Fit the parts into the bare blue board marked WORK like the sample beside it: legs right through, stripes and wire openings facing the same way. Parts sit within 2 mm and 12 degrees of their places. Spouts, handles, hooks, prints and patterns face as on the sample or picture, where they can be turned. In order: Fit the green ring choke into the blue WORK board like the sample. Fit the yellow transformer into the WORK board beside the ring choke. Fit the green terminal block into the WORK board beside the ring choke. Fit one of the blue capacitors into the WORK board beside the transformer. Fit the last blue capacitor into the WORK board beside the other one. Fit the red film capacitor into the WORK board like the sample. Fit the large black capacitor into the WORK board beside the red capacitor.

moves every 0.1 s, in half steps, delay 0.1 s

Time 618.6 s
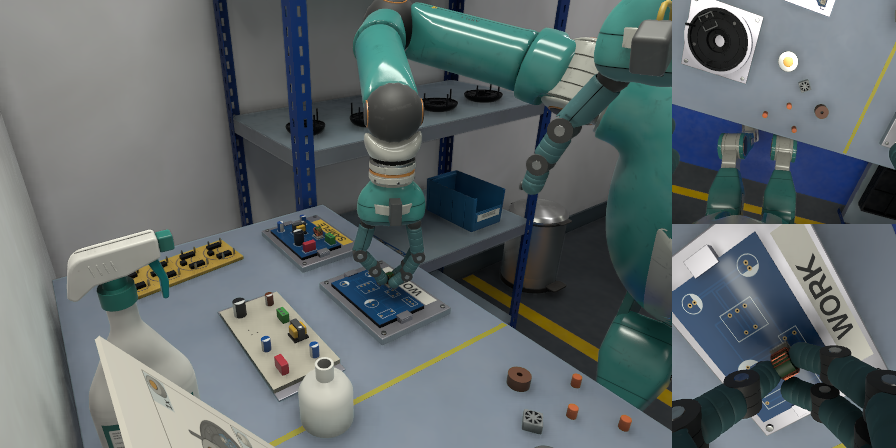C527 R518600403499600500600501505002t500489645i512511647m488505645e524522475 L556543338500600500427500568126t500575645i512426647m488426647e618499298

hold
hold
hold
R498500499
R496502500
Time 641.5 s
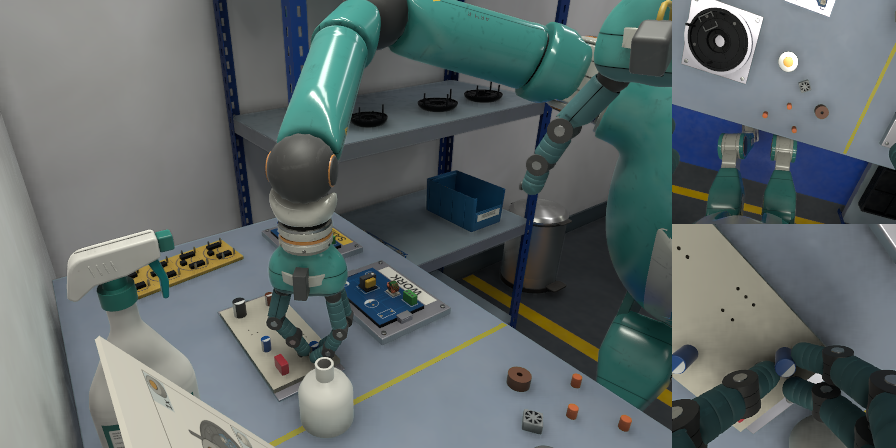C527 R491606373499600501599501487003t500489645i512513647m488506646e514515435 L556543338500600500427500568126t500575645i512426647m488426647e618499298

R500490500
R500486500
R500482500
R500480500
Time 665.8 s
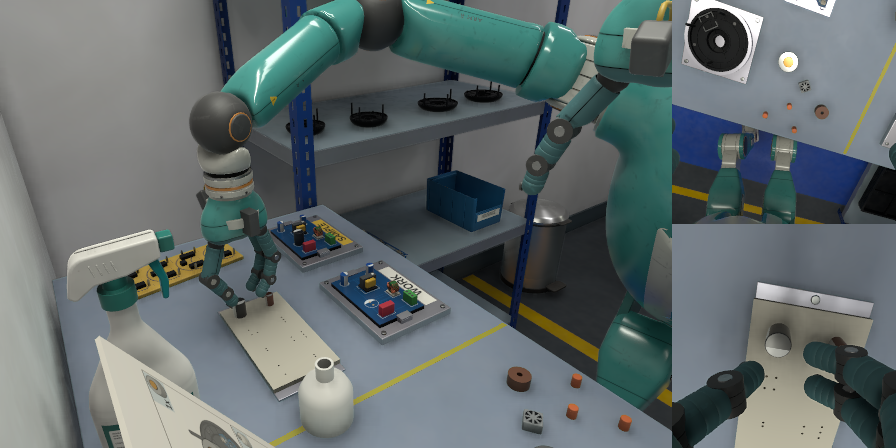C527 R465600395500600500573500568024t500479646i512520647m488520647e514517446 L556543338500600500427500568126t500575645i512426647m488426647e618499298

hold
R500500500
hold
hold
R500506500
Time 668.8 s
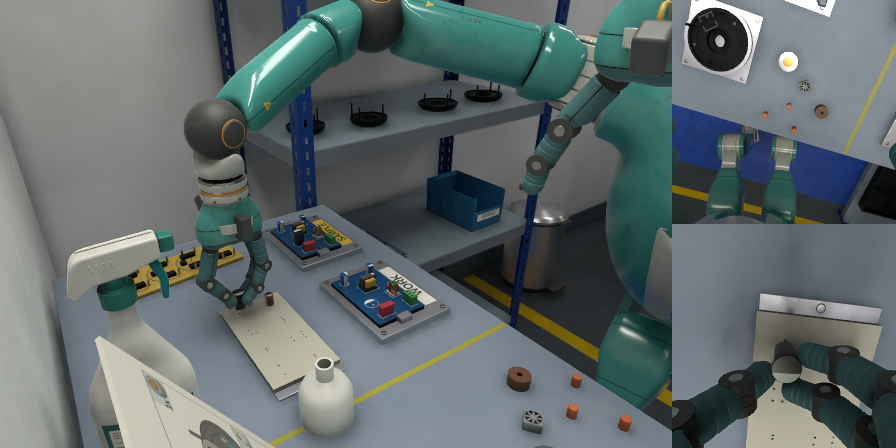C527 R465600396500600500574499567007t500486645i512516647m488505645e514517445 L556543338500600500427500568126t500575645i512426647m488426647e618499298

hold
R500500500
hold
R502500501500498500500
R507496500500486500500
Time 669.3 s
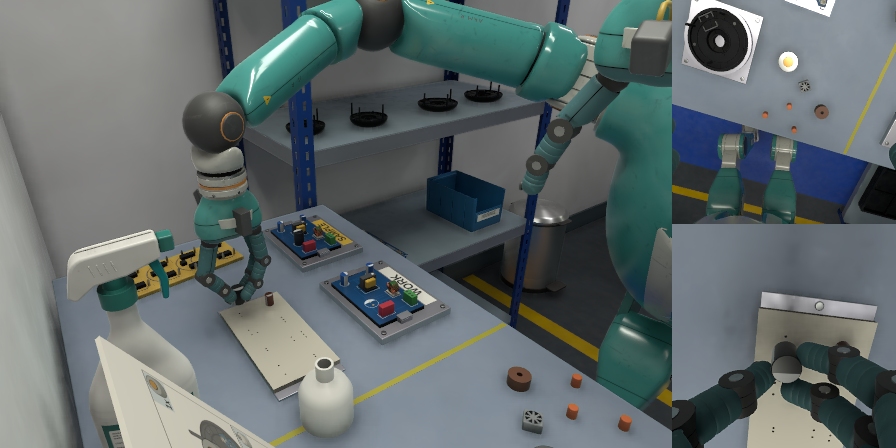C527 R465599395500600500574499567007t500486645i512516647m488505645e514516445 L556543338500600500427500568126t500575645i512426647m488426647e618499298

R513492501500472500500
R524494503500454500500
R534496503500436500500
R538498503500428500500
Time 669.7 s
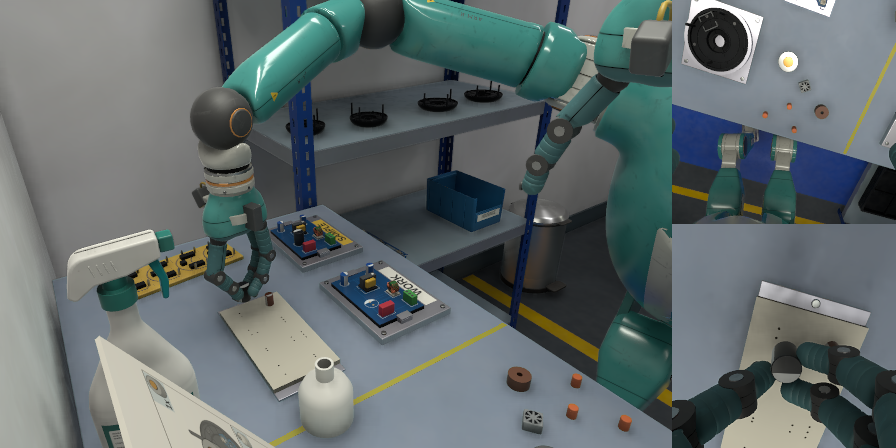C527 R469598396500600500553499585007t500486645i512516647m488505645e516516450 L556543338500600500427500568126t500575645i512426647m488426647e618499298

R538498503500424500500
R540498504500424500500
R540498504501424498500
R539500506501424498500
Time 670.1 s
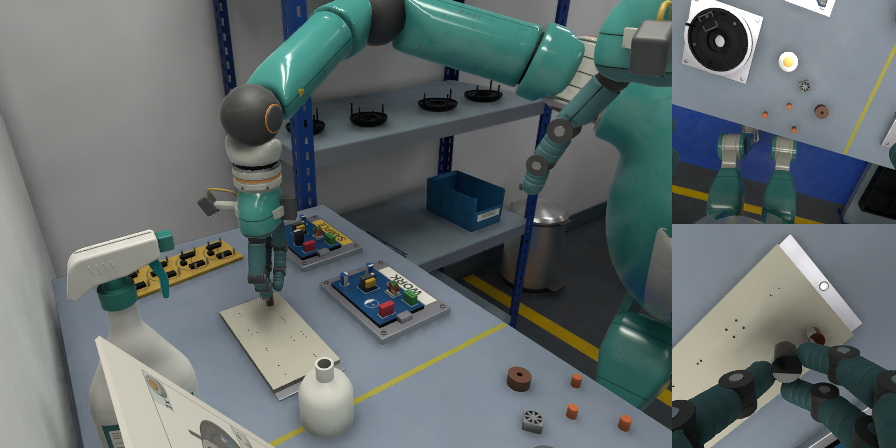C527 R476597397500600500505500600007t500486645i512516647m488505645e517516455 L556543338500600500427500568126t500575645i512426647m488426647e618499298

R539500506498424499500
R540500504498424499500
R538500503500422500500
R540502504501422498500
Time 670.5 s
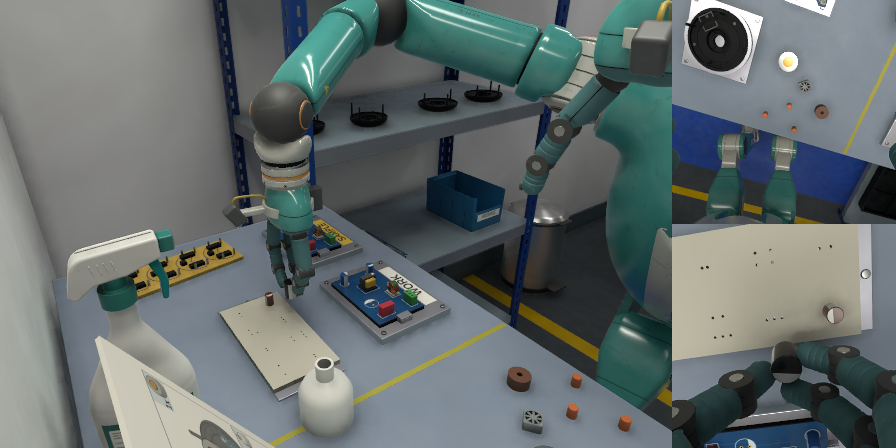C527 R485597398500600500449500586007t500486645i512516647m488505645e518516460 L556543338500600500427500568126t500575645i512426647m488426647e618499298

R540500504501424498500
R539500506500424500500
R539502506500424500500
R538502503500424500500
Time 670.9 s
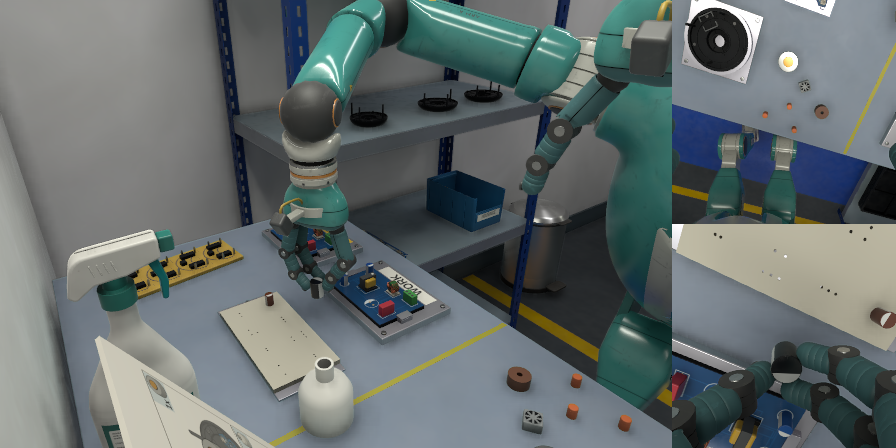C527 R495597399500600500407500536007t500486645i512516647m488505645e520518466 L556543338500600500427500568126t500575645i512426647m488426647e618499298

R538502503500424500500
R539502506500424500500
R540502504501424498500
R537504505501426498500
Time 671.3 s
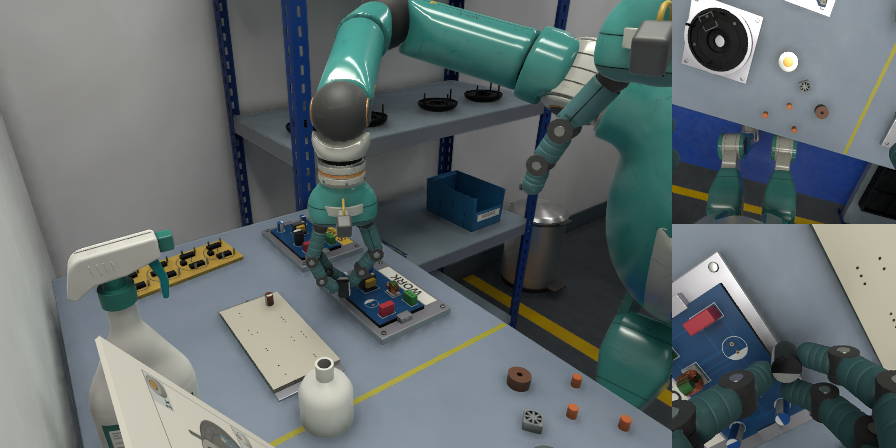C527 R502598399499600500401499486007t500486645i512516647m488505645e521519469 L556543338500600500427500568126t500575645i512426647m488426647e618499298

R534506503500434500500
R525510502500452500500
R515512502500470500500
R508510503500484500500
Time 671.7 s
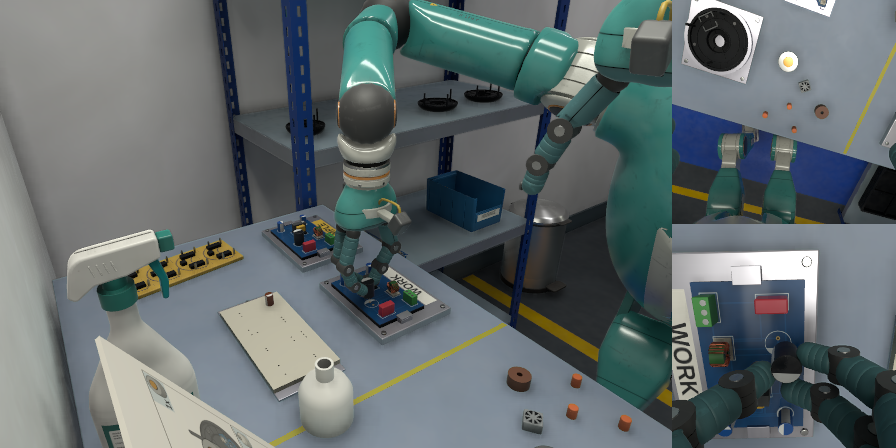C527 R509599400499600500419500442007t500486645i512516647m488505645e522520470 L556543338500600500427500568126t500575645i512426647m488426647e618499298

hold
hold
hold
R498502499
R498504499
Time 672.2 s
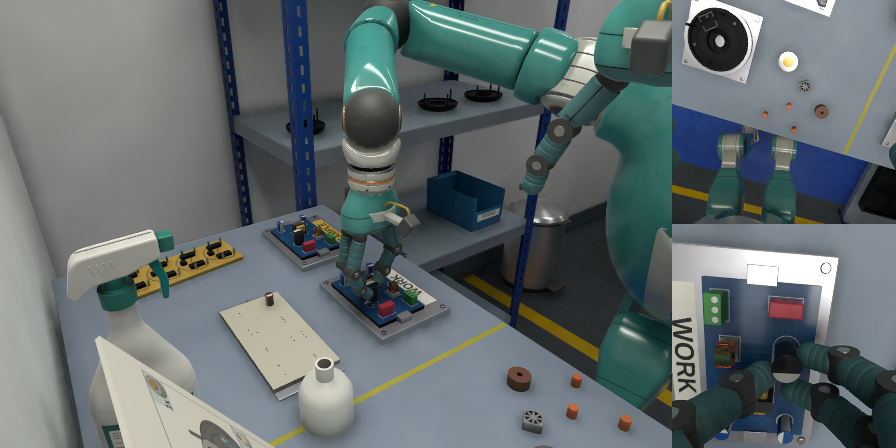C527 R510601400499600500423500436007t500486645i512516647m488505645e522520470 L556543338500600500427500568126t500575645i512426647m488426647e618499298

R498504499
R500504500
R500504500
R500506500
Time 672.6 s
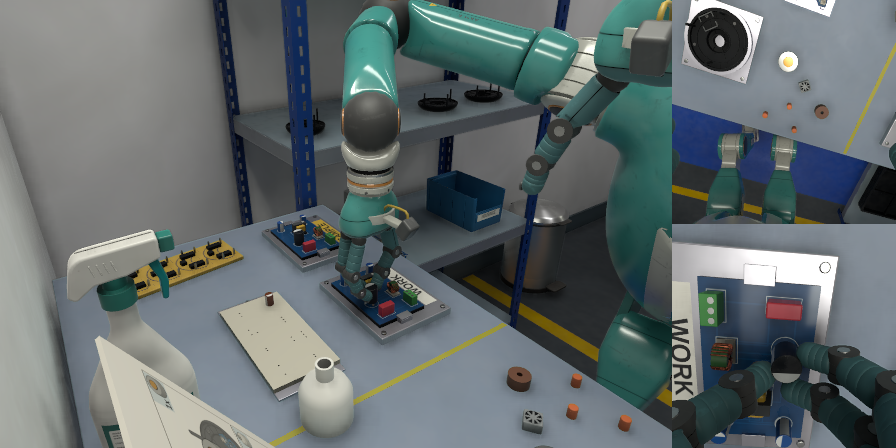C527 R510602400499600500423500436007t500486645i512516647m488505645e522520470 L556543338500600500427500568126t500575645i512426647m488426647e618499298

hold
hold
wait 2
R500502500t500502499i500496499
Rt500501500i500499500
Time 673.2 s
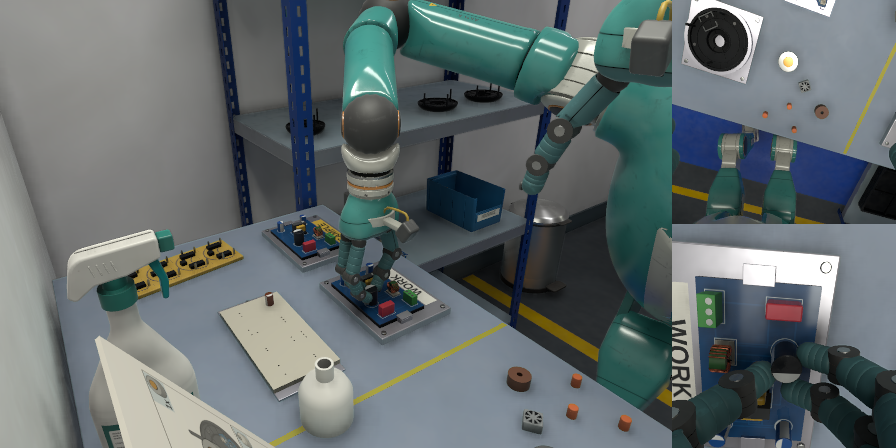C527 R510602400499600500423500436007t500486645i512516647m488505645e522520470 L556543338500600500427500568126t500575645i512426647m488426647e618499298

R500502500t500499500i500501500m500501500
Rt500498500i500502500m500503500
Rt500496500i500503500m500504500
Rt500495500i500504500m500505500
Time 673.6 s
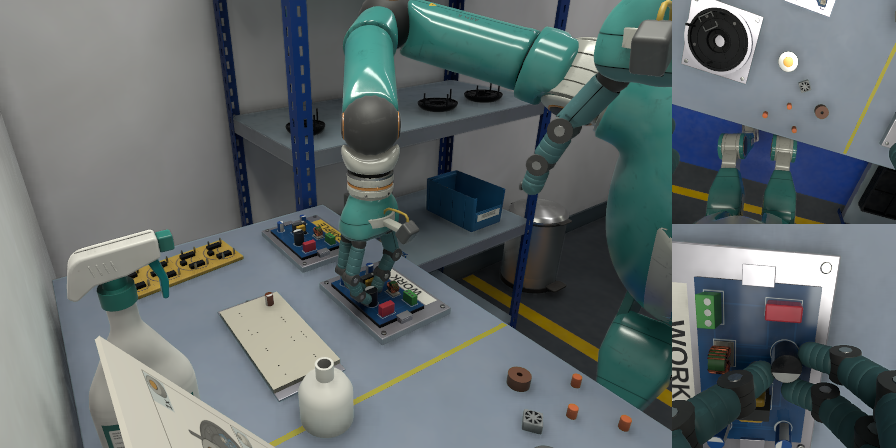C527 R510602400499600500423500436009t500485645i512517647m488506645e521520470 L556543338500600500427500568126t500575645i512426647m488426647e618499298

Rt500495500i500504500m500511501
Ri500501500m500511501
hold
hold
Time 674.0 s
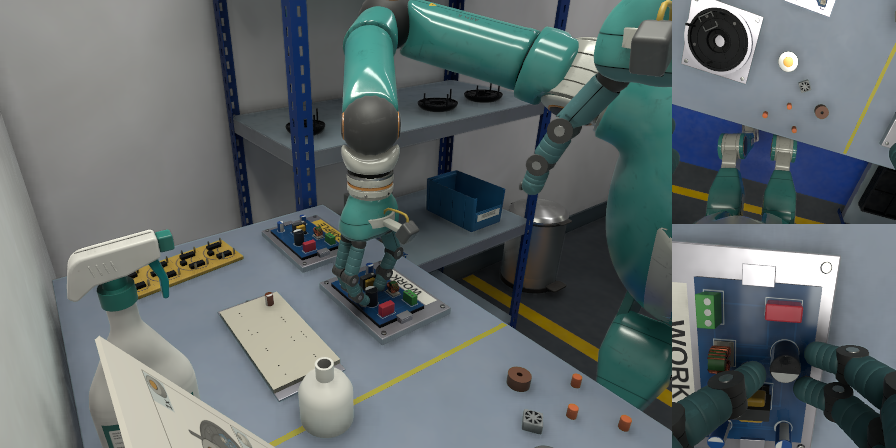C527 R510602400499600500423500436021t500480645i512521647m488515646e521520470 L556543338500600500427500568126t500575645i512426647m488426647e618499298

hold
Rm500501500
hold
R500494500
R500486500
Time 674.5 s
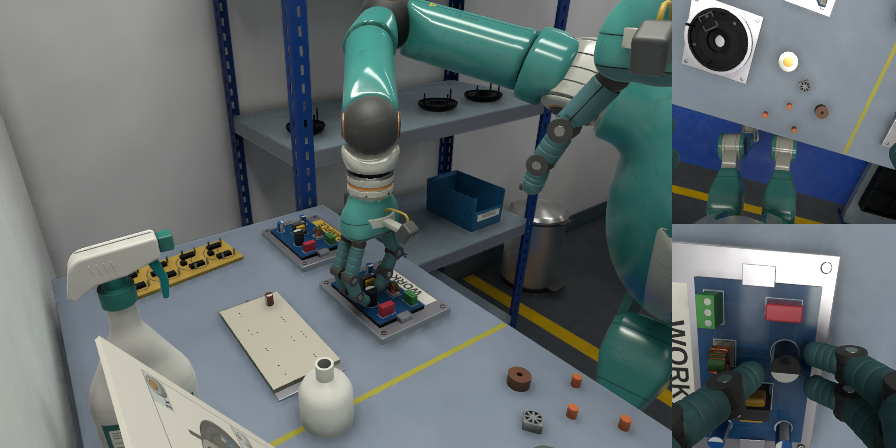C527 R510602400499600500423500436023t500479645i512520647m488519646e521520470 L556543338500600500427500568126t500575645i512426647m488426647e618499298

R501474498
R501462498t500496500i500504499m500504500
R501446498t500489500i500511499m500511500
R501434498i500510500
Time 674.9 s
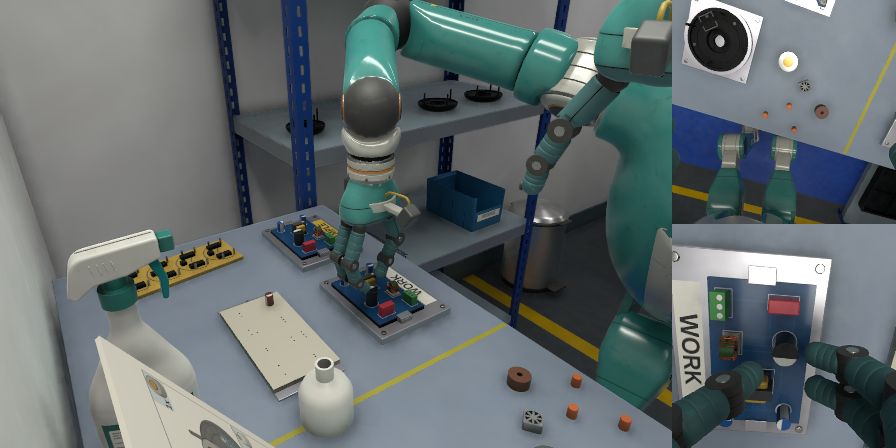C527 R510595400499600500423500436027t500477645i512521647m488521646e522520471 L556543338500600500427500568126t500575645i512426647m488426647e618499298

R502426497
R503422495
R506426494
R507432493
